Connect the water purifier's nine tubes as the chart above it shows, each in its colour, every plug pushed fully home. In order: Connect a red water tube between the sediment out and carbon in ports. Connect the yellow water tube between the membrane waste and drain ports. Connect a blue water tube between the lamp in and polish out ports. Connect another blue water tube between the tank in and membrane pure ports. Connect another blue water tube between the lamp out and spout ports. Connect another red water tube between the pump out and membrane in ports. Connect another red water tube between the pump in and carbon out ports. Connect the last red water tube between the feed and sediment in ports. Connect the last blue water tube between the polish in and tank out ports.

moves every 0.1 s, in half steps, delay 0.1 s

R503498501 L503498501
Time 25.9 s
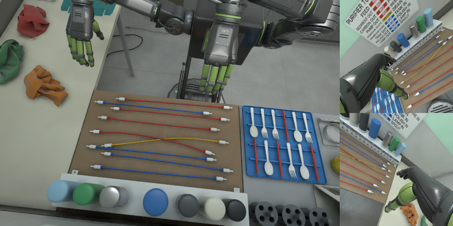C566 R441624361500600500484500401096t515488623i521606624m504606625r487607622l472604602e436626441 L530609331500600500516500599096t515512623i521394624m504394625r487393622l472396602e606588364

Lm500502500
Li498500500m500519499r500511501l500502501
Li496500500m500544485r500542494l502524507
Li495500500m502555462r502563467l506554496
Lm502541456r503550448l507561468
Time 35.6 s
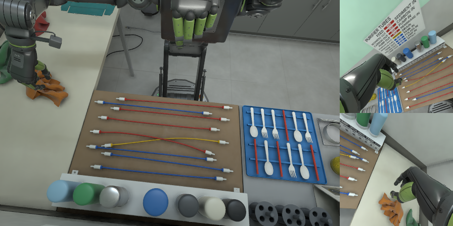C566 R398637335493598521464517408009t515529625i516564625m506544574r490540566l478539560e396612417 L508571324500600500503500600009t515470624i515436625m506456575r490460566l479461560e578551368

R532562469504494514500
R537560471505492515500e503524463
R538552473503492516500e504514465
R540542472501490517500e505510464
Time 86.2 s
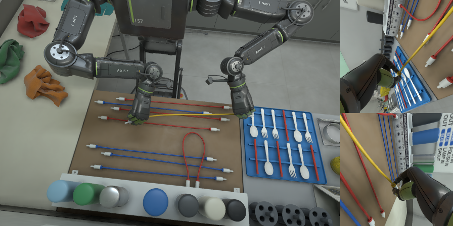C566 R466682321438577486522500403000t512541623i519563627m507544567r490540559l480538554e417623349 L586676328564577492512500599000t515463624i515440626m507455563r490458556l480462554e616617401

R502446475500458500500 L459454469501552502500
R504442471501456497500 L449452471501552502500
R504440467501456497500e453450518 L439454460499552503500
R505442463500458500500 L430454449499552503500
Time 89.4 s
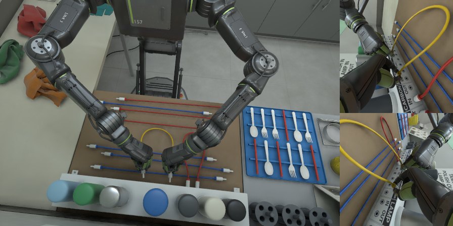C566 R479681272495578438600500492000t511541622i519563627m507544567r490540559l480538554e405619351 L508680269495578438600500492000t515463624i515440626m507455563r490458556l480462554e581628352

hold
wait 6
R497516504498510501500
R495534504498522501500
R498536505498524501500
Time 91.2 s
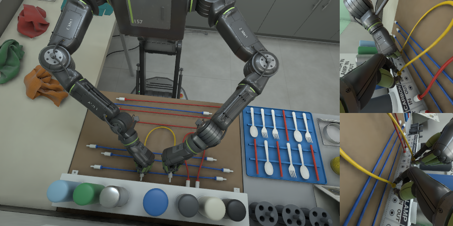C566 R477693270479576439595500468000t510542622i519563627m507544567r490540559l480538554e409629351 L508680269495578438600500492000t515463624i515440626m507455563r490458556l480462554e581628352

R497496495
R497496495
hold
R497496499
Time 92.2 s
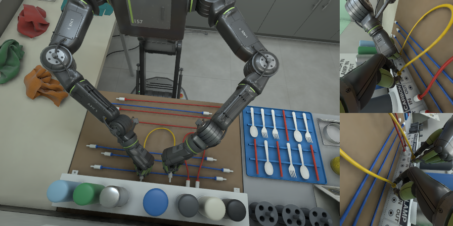C566 R477693268479576439595500468000t510542622i519562627m507544567r490540559l480538554e411628351 L509680269495578438600500492000t515463624i515440626m507455563r490458556l480462554e581628352

R493500499500494500500
R488502493500486500500
R485500487500484500500e510478493
R485496483500486500500e513482494
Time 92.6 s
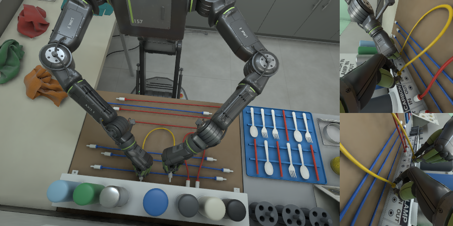C566 R476693267484576438597500475000t511542622i519563627m507544567r490540559l480538554e411626350 L509680269495578438600500492000t515463624i515440626m507455563r490458556l480462554e581628352

R487498482500488500500e512496497
R485496478498490501500e507508501
R486496476496494502500e509516500 L497500499
R487496473e508518503
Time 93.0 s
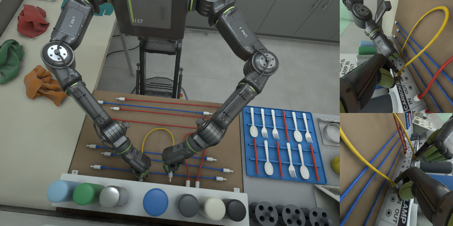C566 R475693264490577437599500484000t514543622i520565627m507544567r490540559l480538554e413625350 L509680270495578438600500492000t515463624i515440626m507455563r490458556l480462554e581628352

R490500483e507514501
Re505506497
Rl500499500
hold
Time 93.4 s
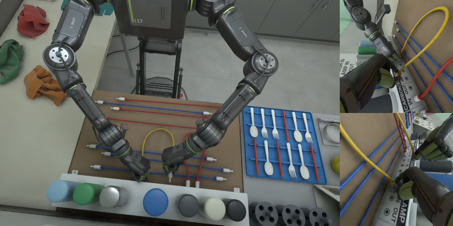C566 R475693262490577436599500485000t515544621i520566628m507544567r490540559l480538554e414626350 L509680269495578438600500492000t515463624i515440626m507455563r490458556l480462554e581628352

hold
R494498501500500500500t503514494i500481495
R496498506t501503499i500495499
R499498507t500498500i500501500
R499494507t501496500i500503499l500501500
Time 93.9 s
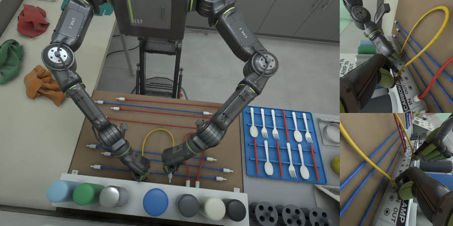C566 R475693263490577437599500485000t514544622i520567628m507544567r490540559l479537554e413626350 L508680269495578438600500492000t515463624i515440626m507455563r490458556l480462554e581628352

R497478508t500493501i499504499m500500501r500500501l500501501
R497456512t501490502i498500498m500500504r500500503l501500502e490464498
R496432524500496500500t500491502i496496498m500500505r500500504l501500502e475444503 L494496505
R493418537503494501500t501493502i497495499m500500505r500499503l501500502 L487498506
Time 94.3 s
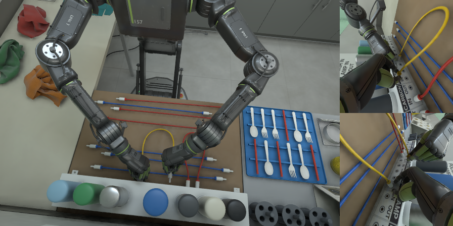C566 R475686264490576436599500485007t515535623i518570626m507544570r490540561l479538556e411621349 L508680269495578438600500492000t515463624i515440626m507455563r490458556l480462554e581628352

R488418545504494500500t500496501r500500502 L471498509500502500500
R485430547504492498500i499498500r500500502l500500501 L459498511500504500500
R485450538504492498500m500500501r500500502l500500501 L460498510
R490468525i499499500r500500502 L473498508
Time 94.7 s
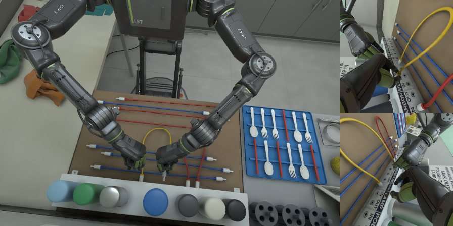C566 R473670272494578437600500491010t515530624i516565626m507544573r490540564l479538557e402608352 L502680270494578438600500490000t515463624i515440626m507455563r490458556l480462554e579628350

R496484515l500501501 L486498507
Rr500501501 L495498504
Rr500501501l500501501
hold
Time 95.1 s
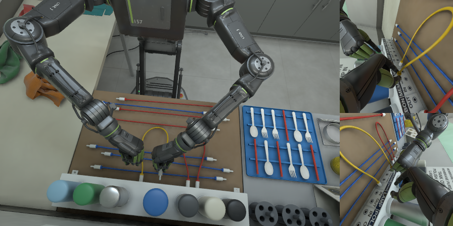C566 R472667274495578438600500492010t515530624i515565626m507544574r490540565l478539558e398606354 L499680271494578438600500491000t515463624i515440626m507455563r490458556l480462554e577628349

hold
hold
Rl501500501
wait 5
R499496503
hold
L499498503
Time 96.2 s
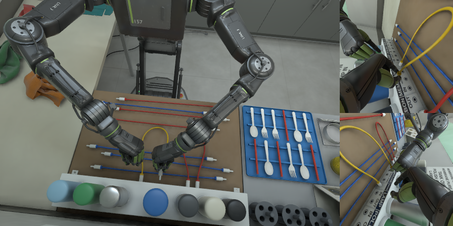C566 R472667274495578438600500492010t515530624i515565626m507544574r490541566l479539560e398606354 L500680271494578438600500491000t515463624i515440626m507455563r490458556l480462554e577628349

L498516501
L498540501501500502500
L498550501
L498546501
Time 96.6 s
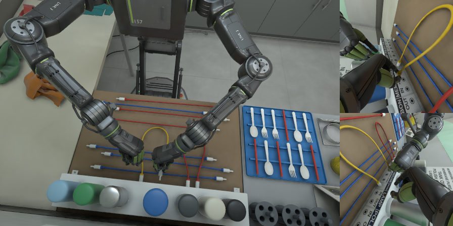C566 R472667274495578438600500492010t515530624i515565626m507544574r490541566l479539560e398606354 L500685271494579439600500490000t514463624i515440626m507455563r490458556l480462554e576631350

L498532496
L498514492
L498502490
L497500493
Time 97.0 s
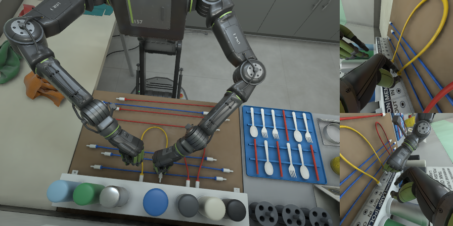C566 R472667274495578438600500492010t515530624i515565626m507544574r490541566l479539560e398606354 L499692269494579439600501490000t514463624i515440626m507455563r490458556l480462554e574636350

L497498495
L499498494e488496493
L499496494e488496493
L498496496
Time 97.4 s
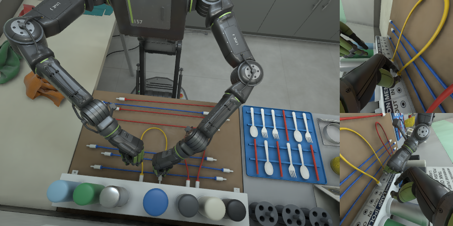C566 R472667274495578438600500492010t515530624i515565626m507544574r490541566l479539560e398606354 L499693267494579439600501490000t514463624i515440626m507455563r490458556l480462554e572636349

L498496496
hold
hold
hold
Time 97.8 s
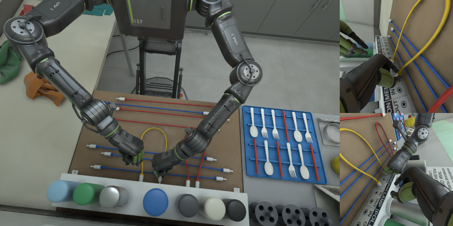C566 R472667274495578438600500492010t515530624i515565626m507544574r490541566l479539560e398606354 L499693266493579439600501490000t515463624i515440626m507455563r490458556l480462554e571636348

hold
L500496496
hold
hold
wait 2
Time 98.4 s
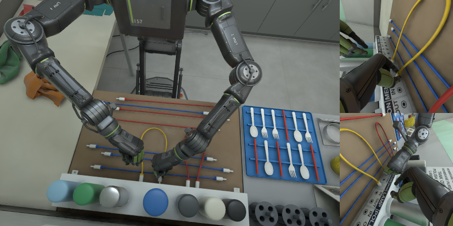C566 R472667274495578438600500492010t515530624i515565626m507544574r490541566l479539560e398606354 L499693266493579439600501490000t515463624i515440626m507455563r490458556l480462554e571636348

hold
L505496491499508498500
L506496484499518498500
L505496482500518500500
L505494482498514501500
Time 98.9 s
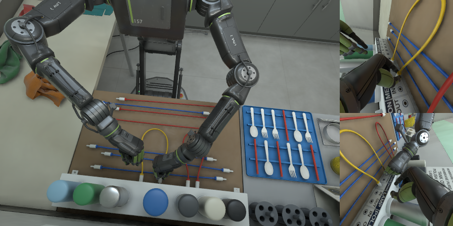C566 R472667274495578438600500492010t515530624i515565626m507544574r490541566l479539560e398606354 L499693265489579440598500481000t516463624i515440626m507455563r490458556l480462554e569638348

L503494479498510501500
L502496477497508499500
L502496475497504499500
L502498477
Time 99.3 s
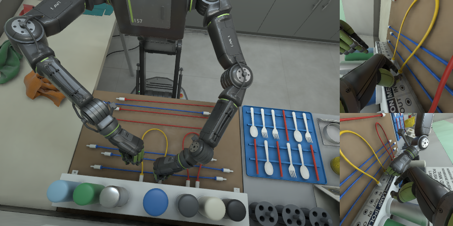C566 R472667275495578438600500492010t515530624i515565626m507544574r490541566l479539560e399606354 L499692262483579441596500473000t521461623i515440626m507455563r490458556l480462554e564639347

hold
hold
hold
L502500495498498501500t497481492i504522492l500500501
L500498504500500500500t498493498i501508498
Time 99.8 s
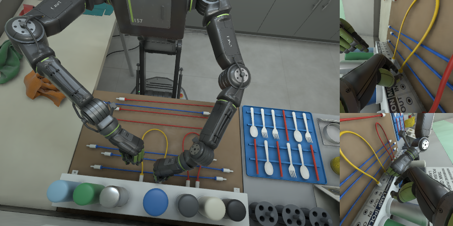C566 R472667275495578438600500492010t515530624i515565626m507544574r490541566l479539560e399606354 L499692262483580442596501472000t523460623i515440626m507455563r490458556l480462554e562639346

L500498504t500501500i500499500l501500500
R495498504 L500496504t500503500i499497500l501500500
R479496512500504500500e490482507 L499478507t500504500i500495500
R461496516500512500500e480472514 L500460509t496508501i500496499m500501505r500500503l500500502
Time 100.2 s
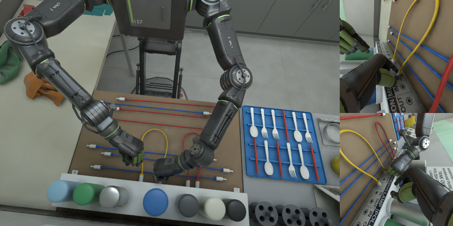C566 R472668274495578438600500492010t515530624i515565626m507544574r490541566l479539560e398606354 L499692262483580442596501472001t523462623i515437627m507455563r490458556l479462554e563639346

R457496516498522501500e479484512 L503454512500500500500t494507501i500498499m500501504r500501503
R462502513499530503500e480504509 L506462513t494505501i500501499m500501508r500502507l500499504
R465508510501538502500e483522506 L510472513t496502500r500500504
R465512505500546500500e489536501 L515476513500498500500m500499504r500500503l500499503
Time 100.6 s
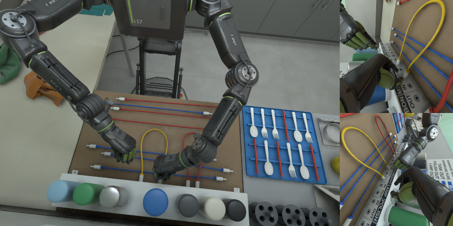C566 R463668277485578439597501477010t515530624i515565626m507544574r490541566l479539560e393602357 L500684264483580442596501472010t518470624i515434626m507457568r490459560l479461556e568635347

R463514502497550499500e496538497 L522480514500488500500m500500502r500500502l500500502
R466512498496548500500e505526496 L526482517500474500500t499500500m499500502r500501503
R471512498498544501500e514522491 L526488519499462498500r500500502e544466515
R477512502498538501500e517520490 L526492517499456498500m500500502r500500502
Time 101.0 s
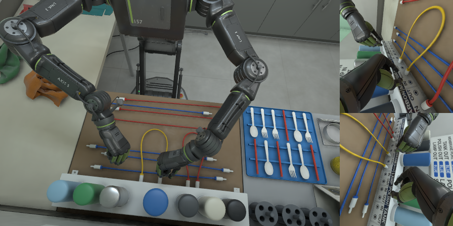C566 R454671277465578448583500445010t515530624i515565626m507544574r490541566l479539560e392609357 L505680266489580441598500482010t516470624i515435626m507457572r490460564l478461559e575632349

R478512499498532501500 L525492515500454500500
R479516497500530500500 L525498515500454500500e521490512
R479514497500530500500 L527498511500452500500e514514511
R481514498498532501500 L533500509500450500500
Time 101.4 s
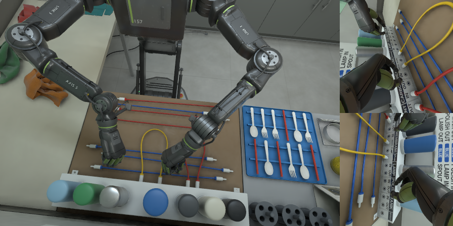C566 R448675277452578459566500425010t515530624i515565626m507544574r490541566l479539560e395613355 L511679269510579440599499516010t515470624i515435626m507457574r490460566l478461560e582624352

R481516498498532501500 L538498506499450498500
R481516498498532501500 L539500504499448498500
R480516496499532503500 L540500501497448499500
R480516496501532502500 L541502498497450499500
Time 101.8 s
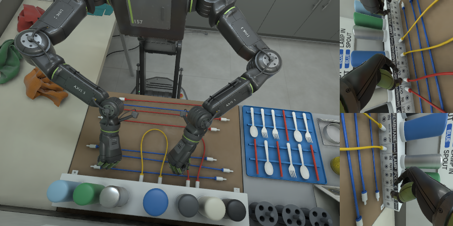C566 R444678276444577469549500413010t515530624i515565626m507544574r490541566l479539560e400616353 L519679270530579446588499547010t515470624i515435626m507457574r490460566l478461560e584629354

R482514495500532500500e538512487 L544506495499450498500
R482516495498532501500 L545508492498448496500
R482516495498532501500 L546508490498448496500
R482516495500530500500 L543508489499450498500
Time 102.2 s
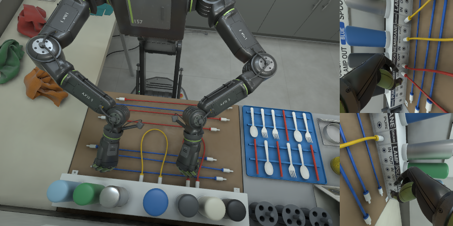C566 R440682275437577486523500403010t515530624i515565626m507544574r490541566l479539560e407619351 L531681270551578463560499580010t515470624i515435626m507457574r490460566l478461560e581632353

R483514497500528500500 L547510487499450498500e467504482
R483514497498524501500 L551514482498450496500
R483518497498518501500 L557518480498454496500
R481520498498512501500 L562528482499468498500
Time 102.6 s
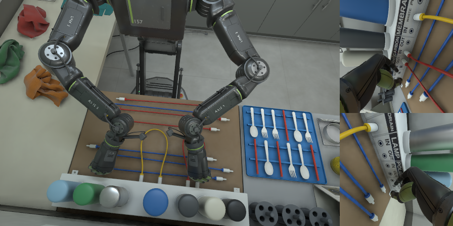C566 R436686275436577499502500400010t515530624i515565626m507544574r490541566l479539560e413624349 L543684267562577484525500597010t515470624i515435626m507457574r490460566l478461560e575634350

R482518500 L562530486500482500500
R487514501 L548526495500492500500
R492506502500500500500 L529518500
R495500503 L512508501
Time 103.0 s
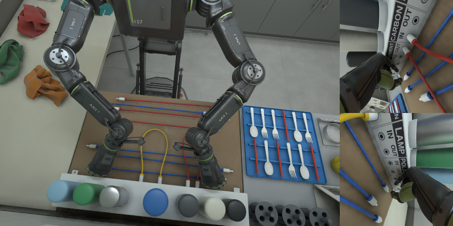C566 R433691274435576502496500400010t515530624i515565626m507544574r490541566l479539560e415627350 L555690264564577495509499600010t515470624i515435626m507457574r490460566l478461560e574637350

hold
hold
R497508504500504500500 L500504504499498498500
R497518504499508498500 L503512505
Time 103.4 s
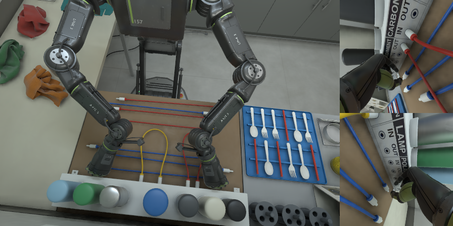C566 R433691274435576502496500400010t515530624i515565626m507544574r490541566l479539560e415627350 L557692264564577495509499600010t515470624i515435626m507457574r490460566l478461560e575638351

R498520505499508498500 L503514505
R497516504500506500500 L501510506497498499500
R499516503 L501512506
R499518503 L497516504500500500500
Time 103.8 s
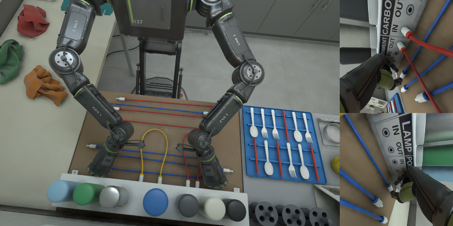C566 R432696274436577506491500400010t515530624i515565626m507544574r490541566l479539560e417630350 L558695265564576495507500600010t515470624i515435626m507457574r490460566l478461560e574639351

R497518504 L499516503
R499514503 L496514502
hold
L499500503i500501500
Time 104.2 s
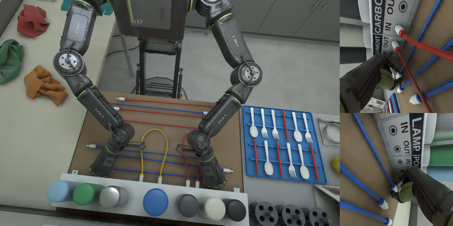C566 R432699274436576506490500400010t515530624i515564626m507544574r490541566l479539560e419632350 L558699265564576495507500600010t515470624i515435626m507457574r490460566l478461560e573641351

hold
R499502503t501499500 Li500501500
Rt501505500i501494500 Lt500496500i500506500
hold
R497504504i501493500 L499502503t500496500i501507500
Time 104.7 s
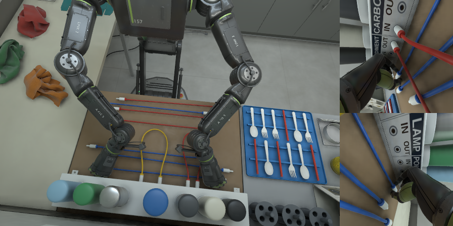C566 R432699274436576506490500400009t515530624i515564626m507544574r490541566l479539560e419633350 L558699265564576495507500600009t515470624i515436626m507457574r490460566l478461560e573641351

R498506505t500504500i501491499 Lt500496500i501508499
R498506505t500502500i501491499 Lt500496500i501508499
Rt501505498i502490497l500500499 Lt501496499i502509498
Rt502516494i504480492m500500498r500500498l500500498 Lt502486495i504519493m500500498r500500498l500500498
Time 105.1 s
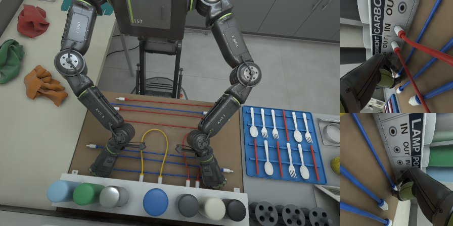C566 R432699274436576505491499400003t515534625i515561627m507544574r490541566l479539560e419633350 L558699265564576495507501600003t515466625i515440627m507457574r490460566l478461560e573641351

Rt503526489i506471486m500500497r500500497l500500497 Lt503476490i506528487m500500497r500500497l501500497
Rt503527488i506471485m500500497r500500497 Lt503473488i505530485m500500497
Ri505471486m500500497r500500497l501501497 Lt503472488i505530485m500500497r500500497l501499497
Ri506471486m500500497r500500497 Li506529486m500500497r500500497
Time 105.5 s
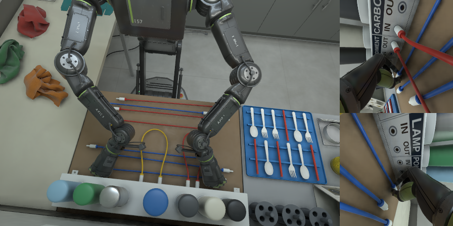C566 R432699274436576505491499400001t515536624i516559626m507544571r490540563l479539557e419633350 L558699265565576495507501600001t515465624i516442626m507457571r490460563l479461557e573641351

Rm500500497r500500497l501501498 Lm500500497l500500498
Rm500500497r500500497l500500498 Lm500500497r500500497l500500498
Lm500500497l501502499
Rm500500497r500501497l500500498 Li505524490
hold
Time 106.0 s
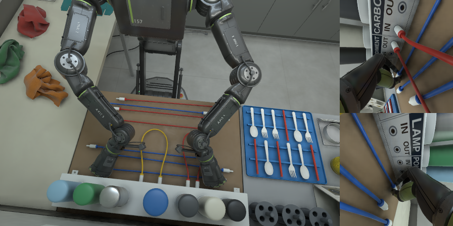C566 R432699274436576505490499400001t515536624i516559626m507544567r490540559l479540553e419633350 L558699265565576495507501600001t515465624i516442626m507456567r491460559l479461554e573641351

Rm500500497l500501498
Lt504473488
Rm500501498r499501499l500501499
hold
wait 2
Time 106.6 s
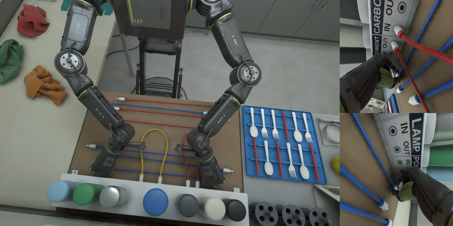C566 R432699274436576505491499400001t515536624i516559626m507545563r490542556l478541551e419633350 L558699265565576495507501600000t515464624i515441626m507456566r491460559l480462554e573641351

hold
Ri504477491r500501499l501498502
hold
Ri504477490
Rt504525489i502476489l502498502
Rt505524490
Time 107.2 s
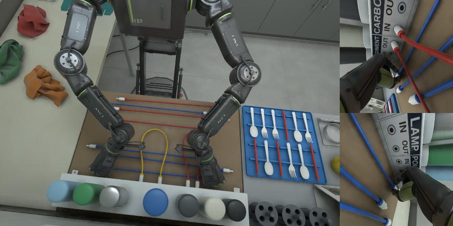C566 R432699274436576505490499400000t514537623i518560627m507545563r490543556l479539552e419633350 L558699265565576495507501600000t515464624i515441626m507456566r491460559l480462554e573641351

Ri503481493
hold
hold
hold
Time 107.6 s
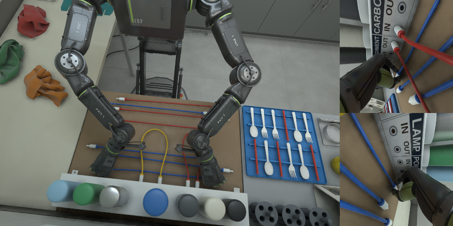C566 R432699274436576506490499400000t515537623i515560626m507545563r490543556l480538554e419633350 L558699265565576495507501600000t515464624i515441626m507456566r491460559l480462554e573641351

R498488514e486484498 L501484513e512486501
R499470531 L503468530
R502464561l499500501 L504462560
R506472592 L508470593
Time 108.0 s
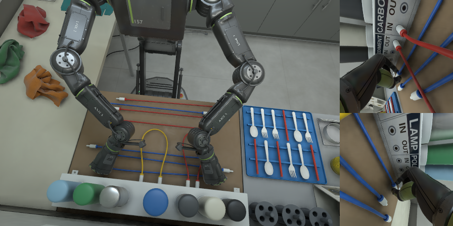C566 R432697277436577506491500400000t516539623i515562627m507545563r490543556l480538554e416630350 L558696267564576495507500600000t515464624i515441626m507456566r491460559l480462554e576639352

R506482612e450482510 L511482612
R508490620i504478492 L510492621
R506496621502502499500t502521491i504479493l501500500 L510496621e553494546
R506498621i504480493 L512496620e548490546
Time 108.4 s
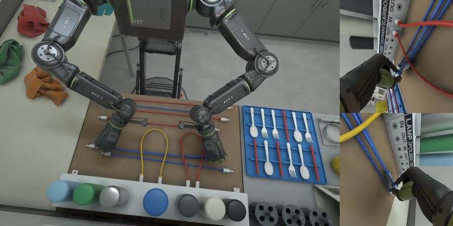C566 R435693299436577505491499400000t516539623i515562627m507545563r490543556l478538555e404626352 L559692290564576494508501600000t515464624i515441627m507456566r491460559l480462554e590638362

R506494621 L510492621e544492548
R508486616502500499500e489498505 L509486617502500499500e538490544
R507464585502488499500e490478502 L501464586502512499500
R505444548503474501500 L491444551503526501500
